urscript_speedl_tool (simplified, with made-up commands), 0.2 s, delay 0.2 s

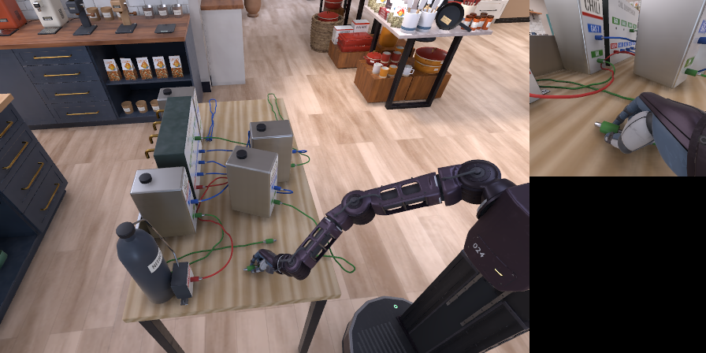R -44 957 489, -62 77 -15, -27 -2 96, 4, tips 15 27 104, 14 51 105, 5 37 57, -8 34 51, -18 34 46. Base. Camera 1830, 0 71 70, 100 0 0

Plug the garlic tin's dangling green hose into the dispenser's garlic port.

speedl(in_tool([0.063, 0.001, -0.080, 0.00, 0.00, 0.00]), a=5)
rq_move(255)
set_thumb([-0.003, -0.020, 0.010])
set_index([-0.005, 0.020, 0.013])
set_middle([0.000, 0.000, -0.007])
set_ring([0.000, 0.005, -0.006])
set_little([-0.001, 0.000, -0.005])
set_base([0.000, 0.000, 0.00])
